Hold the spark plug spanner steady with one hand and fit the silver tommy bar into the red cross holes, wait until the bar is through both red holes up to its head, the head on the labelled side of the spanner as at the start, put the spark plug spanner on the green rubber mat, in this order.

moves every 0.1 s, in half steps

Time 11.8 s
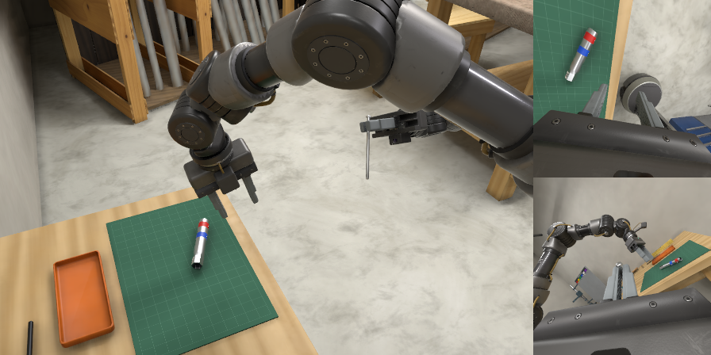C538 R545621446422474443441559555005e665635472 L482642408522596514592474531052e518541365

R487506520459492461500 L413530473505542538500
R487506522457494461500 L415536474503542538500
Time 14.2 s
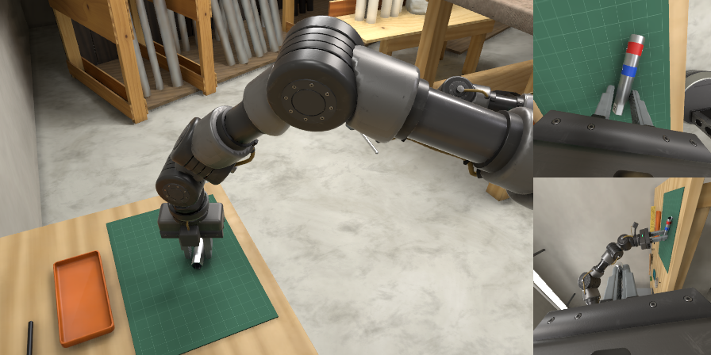C538 R539624454416487447483599501005e659630470 L463668402500599514600500501029e512557371

hold
hold
hold
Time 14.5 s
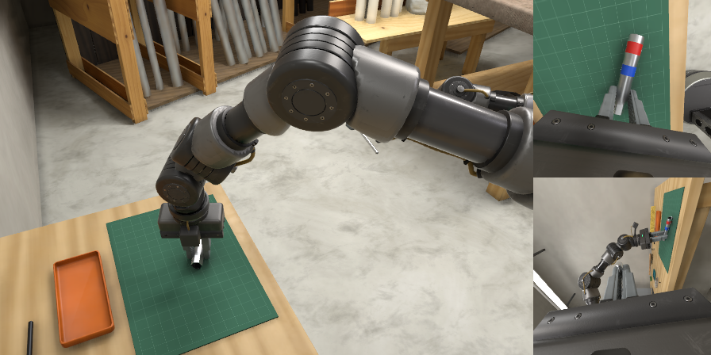C538 R539623454416486447483599501005e659630470 L463668402500599514600500501021e512558371

L506468502502504500500
L518440503504508498500
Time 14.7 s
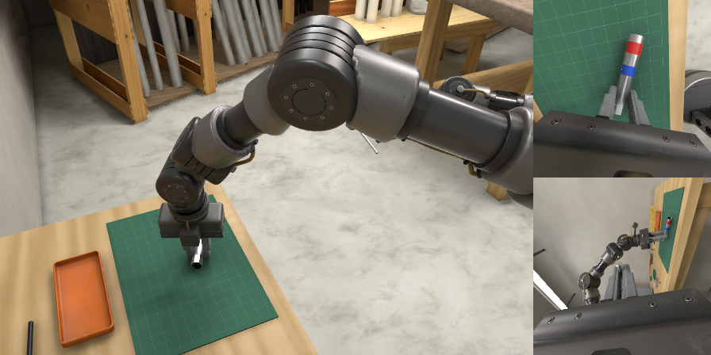C538 R539624454416487447483599501005e659630470 L464667402500599514600500500021e512556370

L554432508512524494500
L590446511518542489500
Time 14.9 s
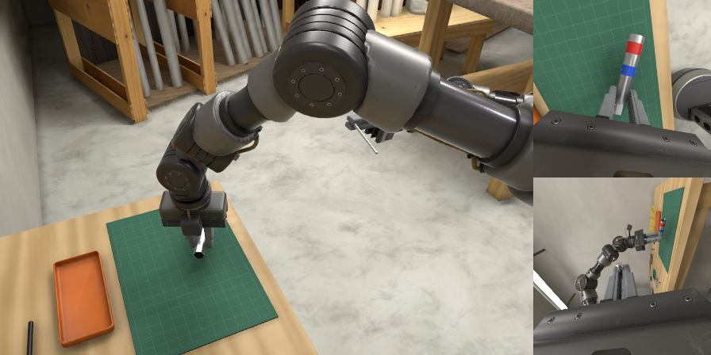C538 R539624454416486447483599501005e659630470 L468660403503598517600498494021e514550367

L610458513524552485500
L616466515524554483500
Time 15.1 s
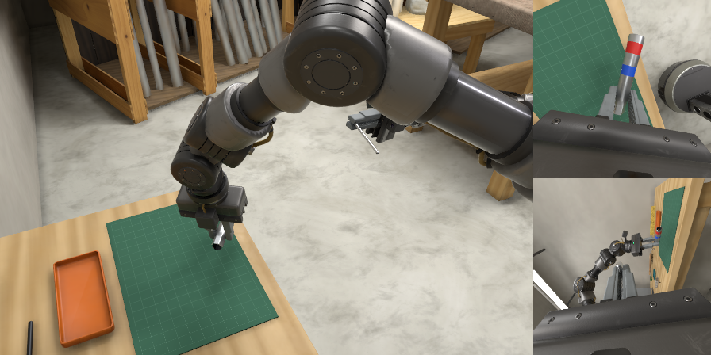C538 R539623454417486447483599501005e659630470 L478655405510597524597496476021e516545363

R500500500 L618470513524554483500e517468469
L618470513524554483500e517472477
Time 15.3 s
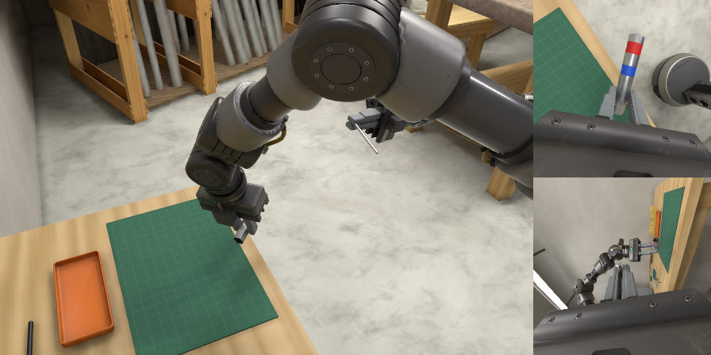C538 R539623454416486447483599501005e659630470 L487653406518595527593493463021e518541359

L618468513526554483500e513476480
L618466513526554483500
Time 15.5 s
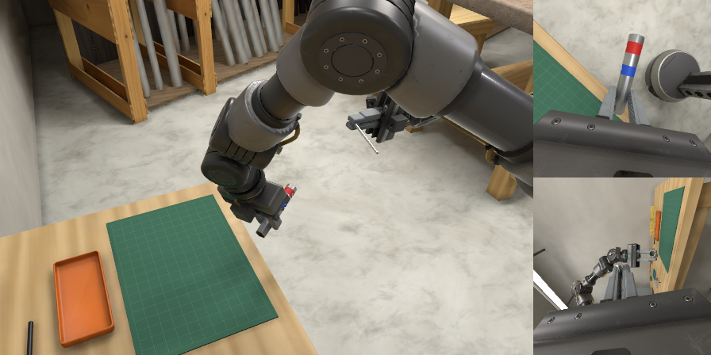C538 R539623454416486447483599501005e659630470 L501649407530590531581493442021e520538357

L618468511526556483500
L616468509526556483500
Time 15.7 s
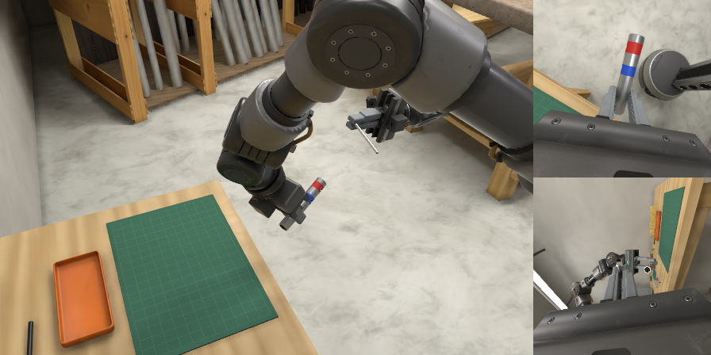C538 R539623454416486447483599501005e659630470 L513646408541585532569495427021e521536356

L616468509526554483500
L612468513524552485500
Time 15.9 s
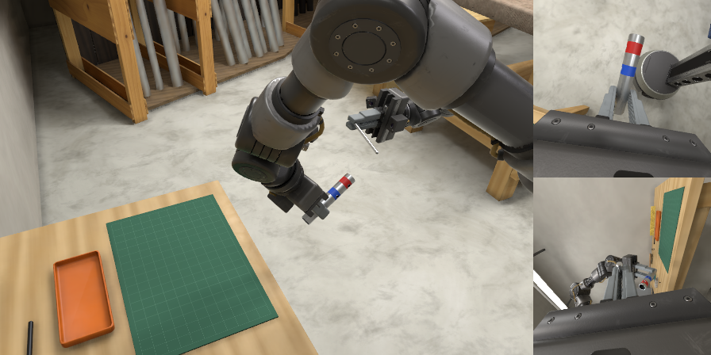C538 R539623454416486447483599501005e659630470 L524643409551580531554498416021e522535356

L595470531522548487500
L568474552516538488500e493514524
